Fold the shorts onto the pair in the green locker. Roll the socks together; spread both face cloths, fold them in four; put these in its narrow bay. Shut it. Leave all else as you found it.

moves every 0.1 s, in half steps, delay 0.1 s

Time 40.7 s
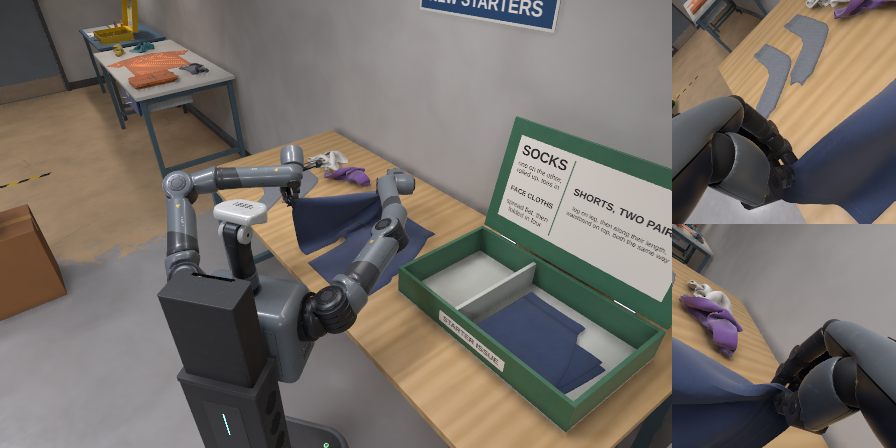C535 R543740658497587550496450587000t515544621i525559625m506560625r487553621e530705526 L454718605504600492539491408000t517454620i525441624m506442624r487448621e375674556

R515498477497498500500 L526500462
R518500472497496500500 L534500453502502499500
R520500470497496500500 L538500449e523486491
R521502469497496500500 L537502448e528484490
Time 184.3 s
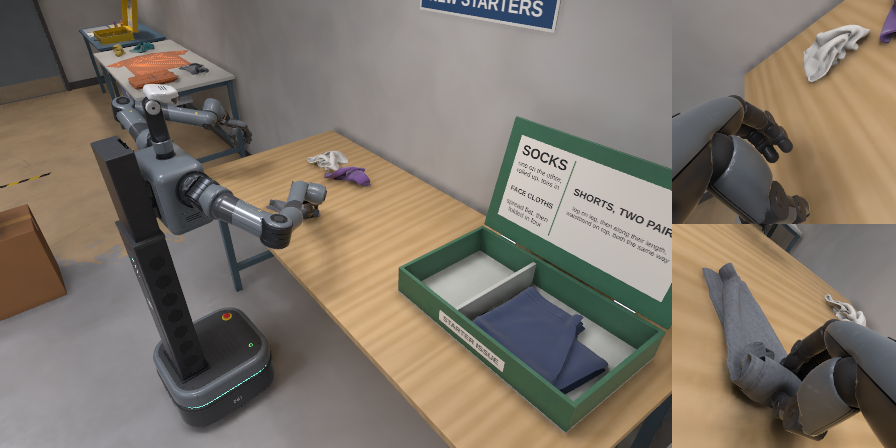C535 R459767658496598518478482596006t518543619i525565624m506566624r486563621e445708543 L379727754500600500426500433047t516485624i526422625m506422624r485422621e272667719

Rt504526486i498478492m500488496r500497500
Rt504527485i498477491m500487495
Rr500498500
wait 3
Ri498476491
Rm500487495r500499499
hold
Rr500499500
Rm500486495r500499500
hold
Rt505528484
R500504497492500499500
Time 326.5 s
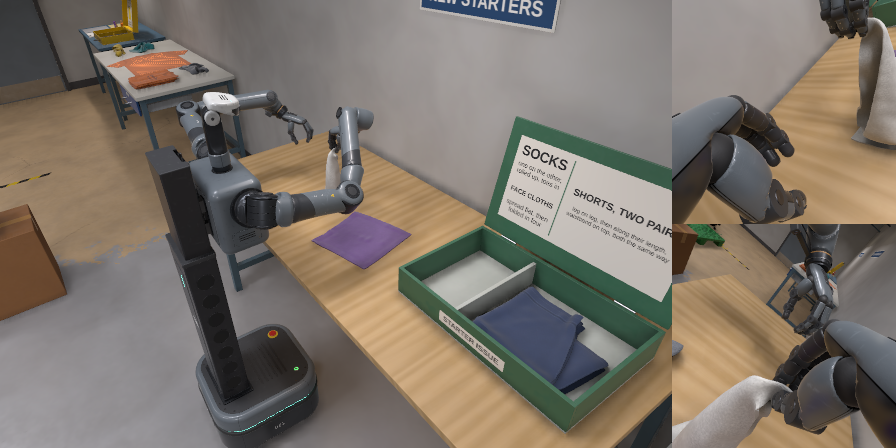C535 R488711683488598515438480576000t517544621i525558625m506558625r487551621e500707579 L452719733514597481401514501035t517478623i526428625m506426625r485428621e346668700

R463548469493502495500 L520510499507504505500t500501500m500502499
R463548469493502495500 L520510499508504504500t500501500m500502500r500501500
R463548469493500495500 L519510497508502504500m500502500
R463546469493500495500 L520510496507502505500i500501500
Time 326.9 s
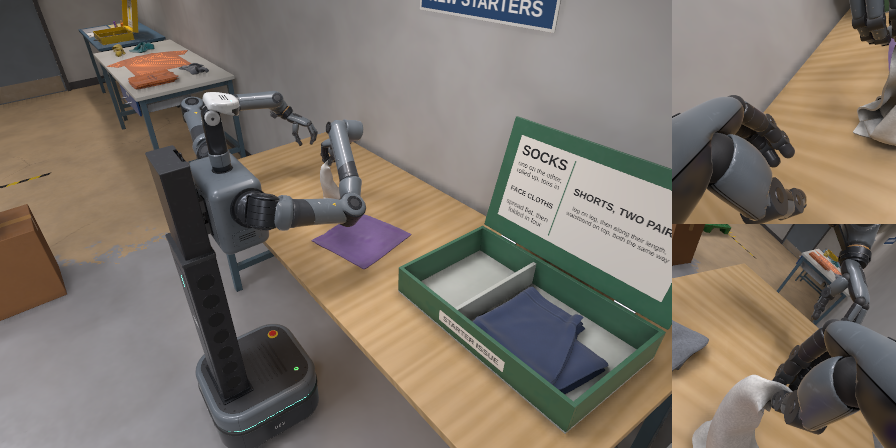C535 R480722676492599511438486577000t517544621i525558625m506558625r487551621e501714572 L457721732510598486401511504033t517478624i526429625m506428624r485429621e351665701

R463546469493502495500 L521510498508504506500
R464546467492504496500e503518469 L521510498510504505500
R463548466492502496500 L522510495508504504500
R463546466493502495500 L523510493507504505500e522496508
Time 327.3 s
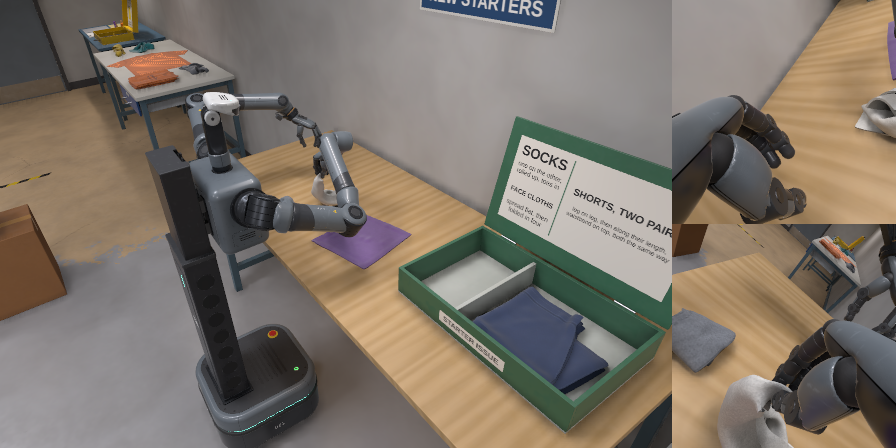C535 R473732669495600506439492579000t517544621i525558625m506558625r487551621e501719566 L461723732506599492400507507032t517477624i526430625m506429624r485429621e356662703

R465546464495504497500 L523510493507504505500
R465546464495504497500 L523510493507504505500
R463546463493502495500 L525508492508504504500
R469538466495502497500 L520508493508504504500
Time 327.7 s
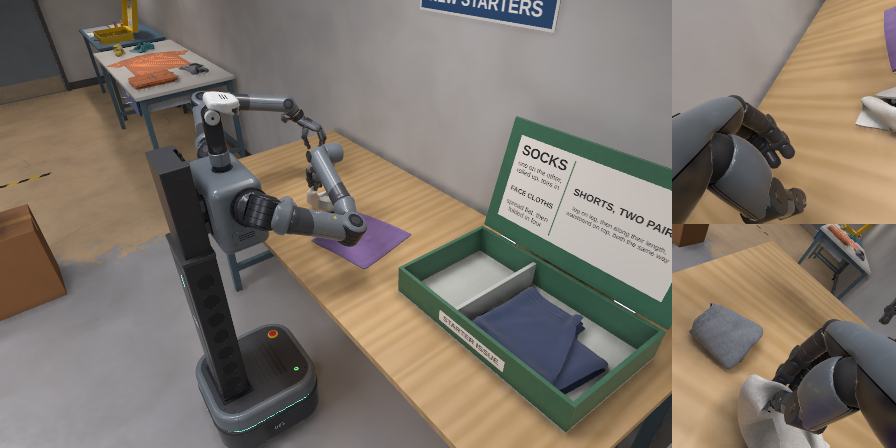C535 R465742662498600502441497581000t517544621i525558625m506558625r487551621e500724559 L466726731502600496401503511032t517477624i526430625m506429624r485429621e361661704

R477528475497502497500 L516508494
R484518484 L512504498501502502500
R491510492497500500500 L506502498501500502500
R496508495 L502502499
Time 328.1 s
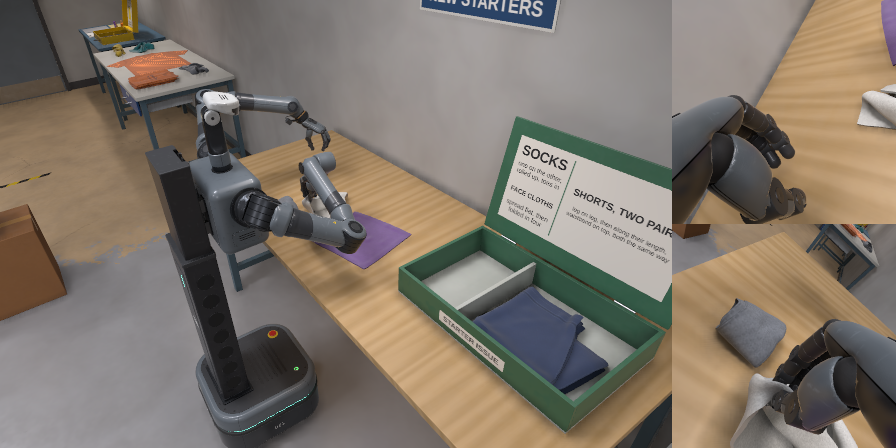C535 R460748657500600500442500581000t517544621i525558625m506558625r487551621e500726556 L469727730500600499401500513032t517477624i526430625m506429624r485429621e364660704

R497504497
L500500500
hold
hold
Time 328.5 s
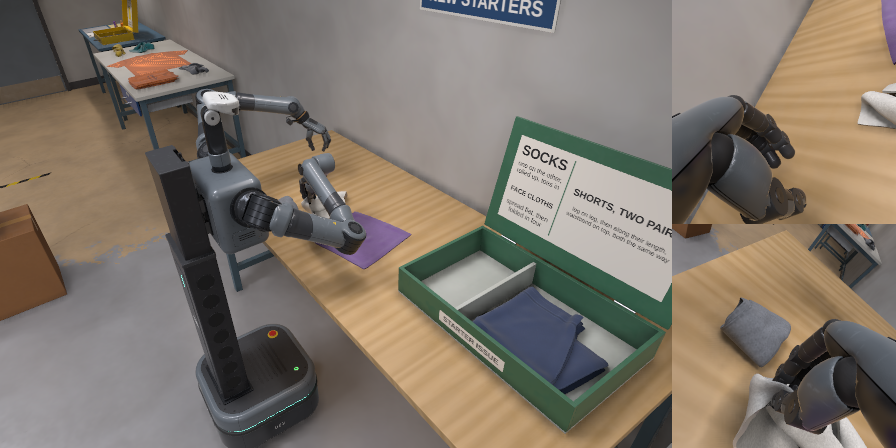C535 R460748656500600499442500581000t517544621i525558625m506558625r487551621e500727556 L469727730500600499401500512032t517477624i526430625m506429624r485429621e364660704

L505498493500508500500
L510500484500516500500
L516502473500526500500
L521502466500532500500r500501500
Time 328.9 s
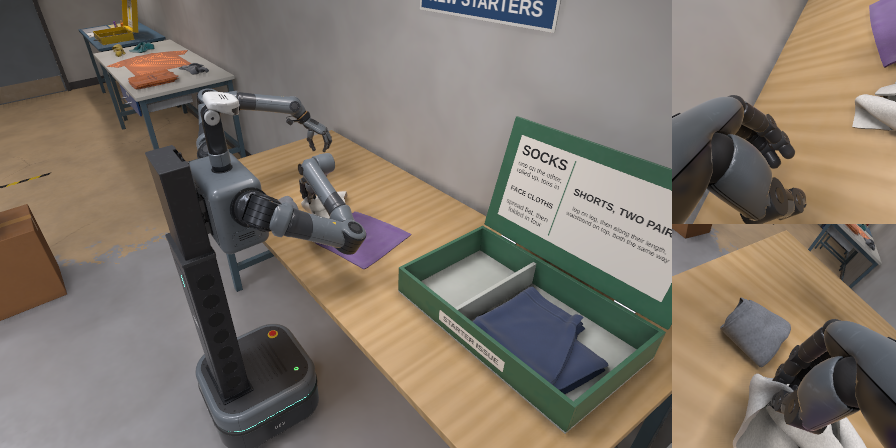C535 R460748656500600499442500581000t517544621i525558625m506558625r487551621e500727556 L471727727500600499403500523032t517477624i526430625m506429624r485429621e367660705

L522504461500534500500t500499500m500501500
L522506458500534500500
L524508457500534500500
L525508455500534500500
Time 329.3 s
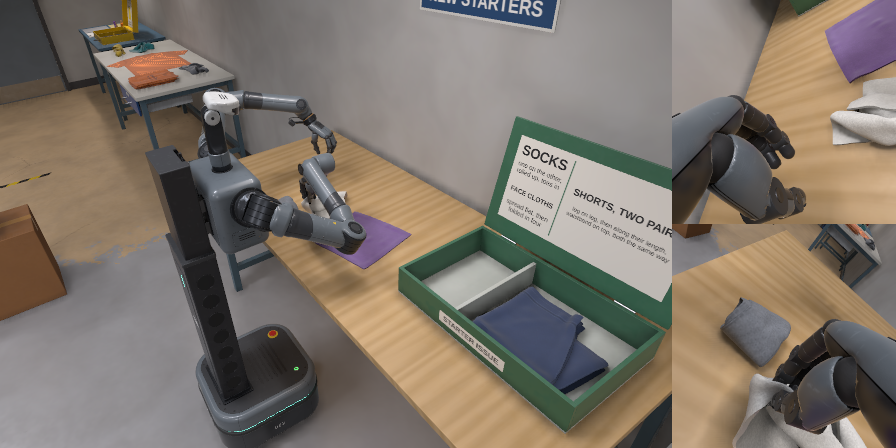C535 R460748656500600499442500581000t517544621i525558625m506558625r487551621e500727556 L476729718500600500412500547031t517477624i526430625m506430624r485430621e374660706

L525510452500534500500
L525512452500534500500e544498499
L526512450500534500500
L526512447500534500500t500499500
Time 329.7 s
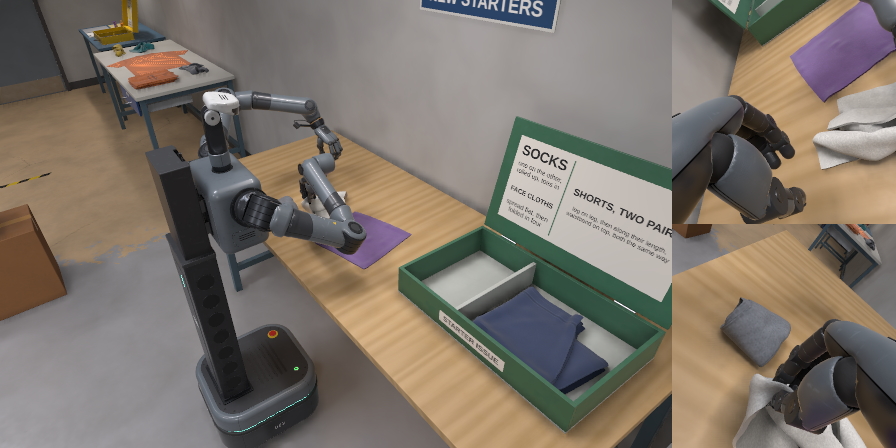C535 R460748656500600499442500581000t517544621i525558625m506558625r487551621e500727556 L481731708500600500426500568031t517477624i526430625m506430624r485430621e383660706

L526516438500528500500i500501500
L526520431500520500500
L522524429500516500500e532498494
L519526426500514500500t500499500r500501500e530496493
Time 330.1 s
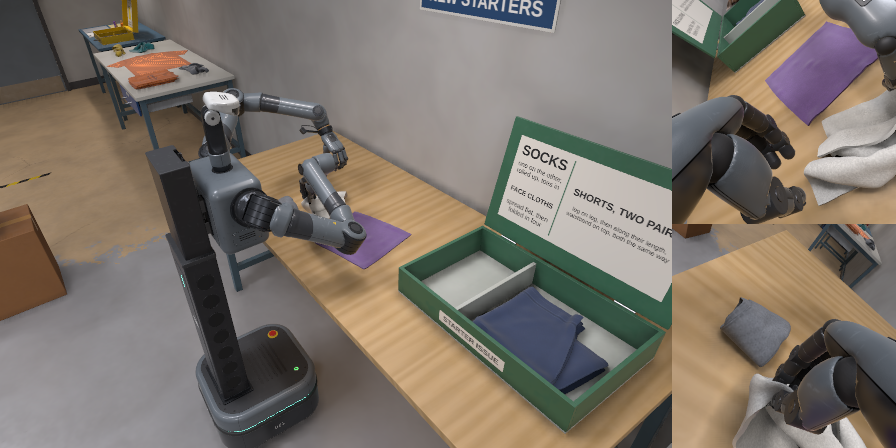C535 R460748656500600499442500581000t517544621i525558625m506558625r487551621e500727556 L487735694499600500439500580030t517476624i526431625m506430624r485430621e391661706

L516530426502512499500m500501500e529498494
L512536427500512500500e527502495
L509540430500512500500e530506495
L508544433500510500500e532508494
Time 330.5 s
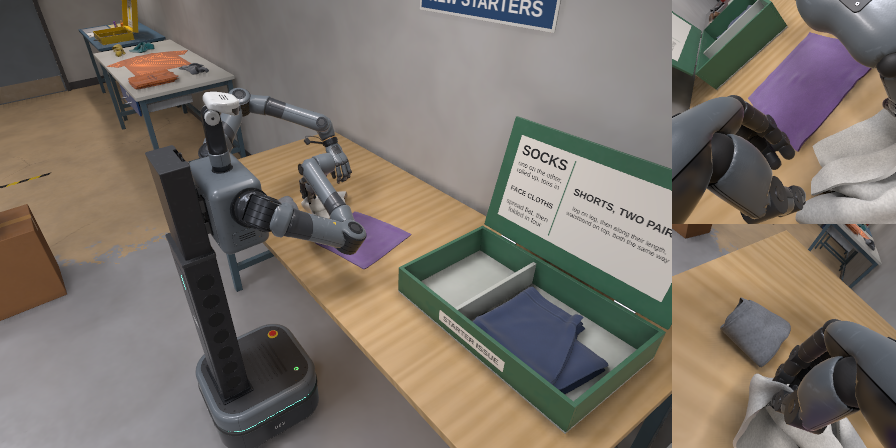C535 R460748656500600499442500581000t517544621i525558625m506558625r487551621e500727556 L489743678499600501447499585028t517475624i526431625m506431624r485431621e398662704

L506550440499506498500e532510494
L503554448
R500498500502500499500 L500542463t500501500
L499528477500500500500
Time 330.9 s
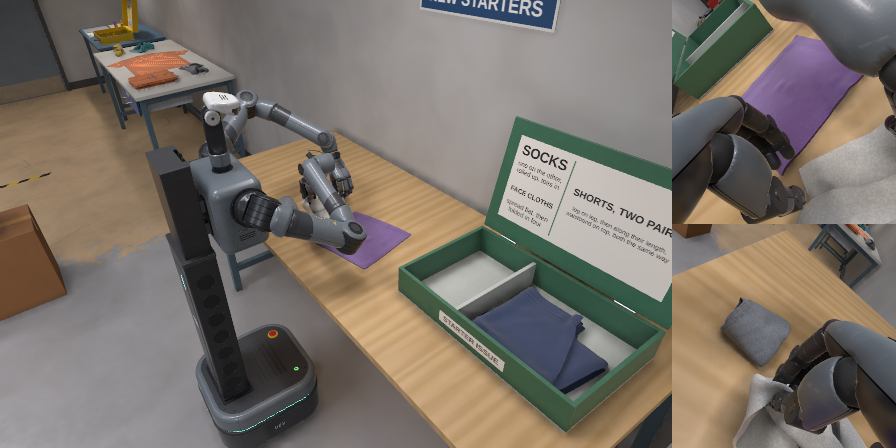C535 R460748656500600500442500581000t517544621i525558625m506558625r487551621e500727556 L490753667500600500449500586028t517475624i526431625m506431624r485431621e404664703

L500518487
L499512490
L499506496
hold
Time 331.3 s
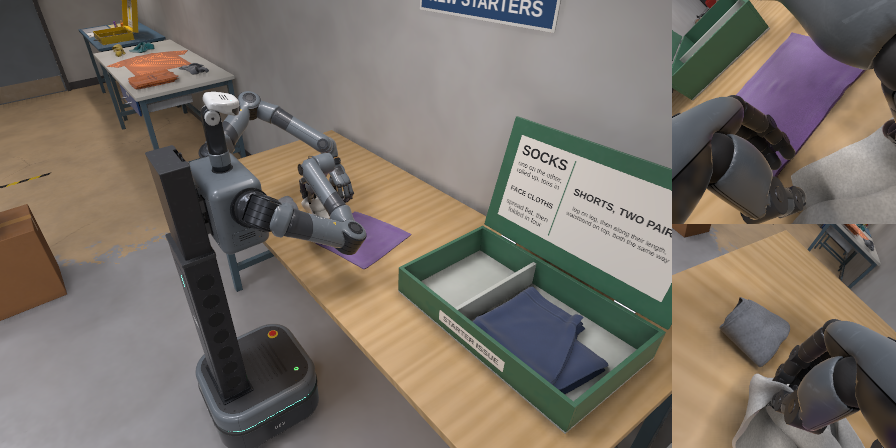C535 R460748656500600500442500581000t517544621i525558625m506558625r487551621e500727556 L490756665500600500449500586029t517476624i526431625m506431624r485431621e405665703

hold
hold
L505508496500502500500
L506516492
L506524492500504500500
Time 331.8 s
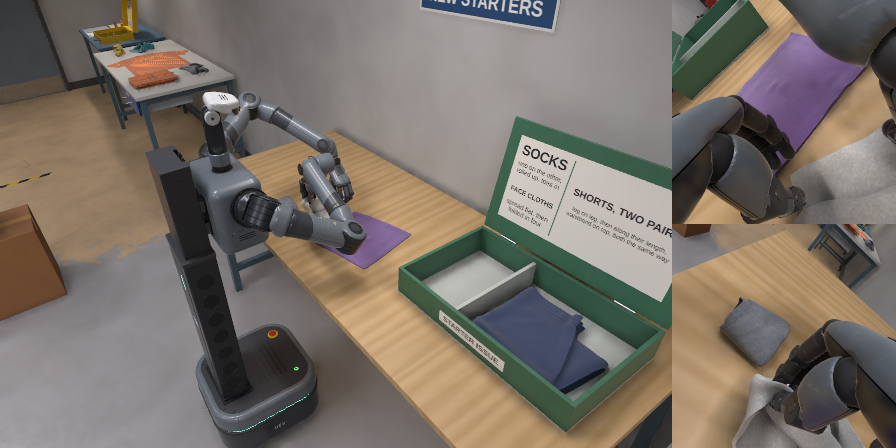C535 R460748656500600500442500581000t517544621i525558625m506558625r487551621e500727556 L491757664500600500450500587029t517476624i526431625m506431624r485431621e406666703

L506528495
L505530496e516512497
L500530497499502498500e516512497
L500526500e510512499
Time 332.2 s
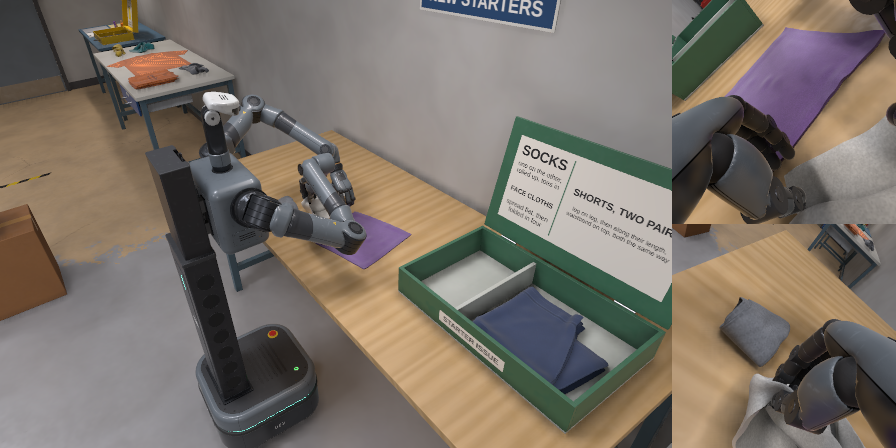C535 R460748656500600500442500581000t517544621i525558625m506558625r487551621e500727556 L492763663500600500451500587029t517476624i526431625m506431624r485431621e410669702

L500520500e506510500
L500512500e503506500
L500508500e503504500
Le500502500
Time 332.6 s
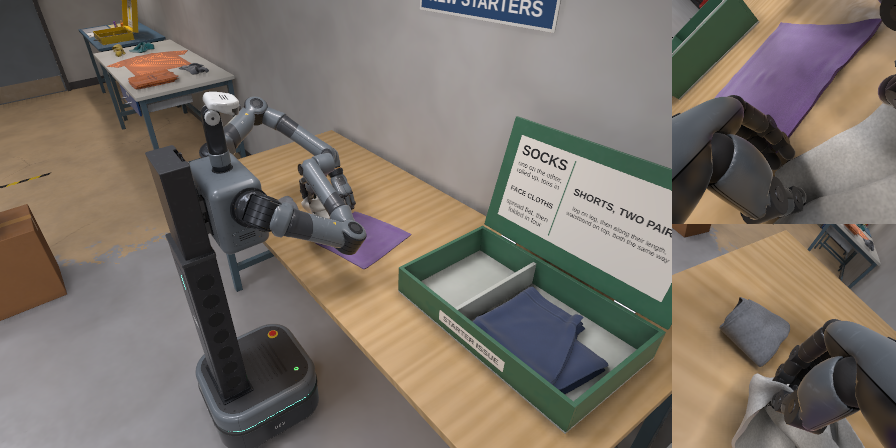C535 R460748656500600500442500581000t517544621i525558625m506558625r487551621e500727556 L492767663500600499452501588029t517476624i526431625m506431624r485431621e411671703

hold
Lt500499500
hold
hold
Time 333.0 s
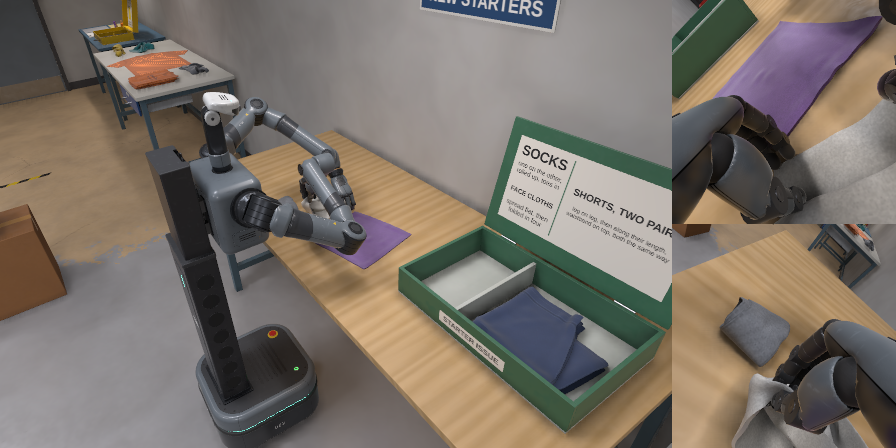C535 R460748656500600500442500581000t517544621i525558625m506558625r487551621e500727556 L492767663500600500452501588029t517475624i526431625m506431624r485431621e411671703

L499502498
L499504498
L500506500
L500506500
L500506500t500501500
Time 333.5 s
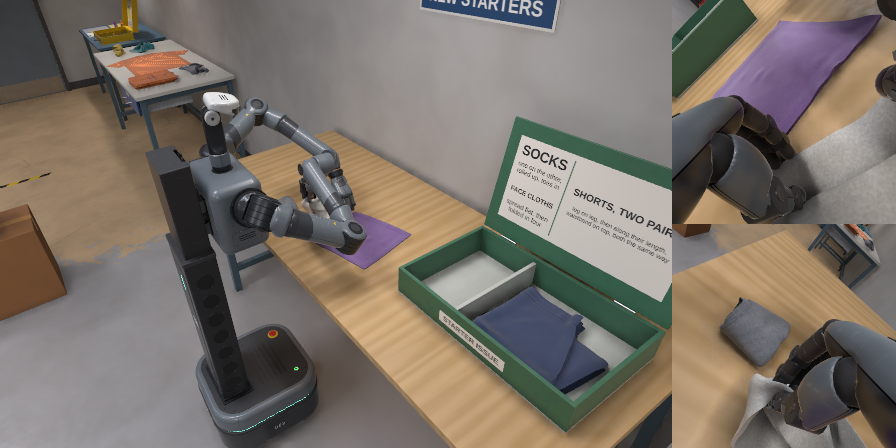C535 R460748656500600500442500581000t517544621i525558625m506558625r487551621e500727556 L492768663500600500452501588028t517475624i526431625m506431624r485431621e411671703

hold
L500504500
Lt499500500
hold
Lt499498500i500503500m500502500r500502500
L500506500t500492498i500504499r501506500
Lt501483496i499509498m500504499
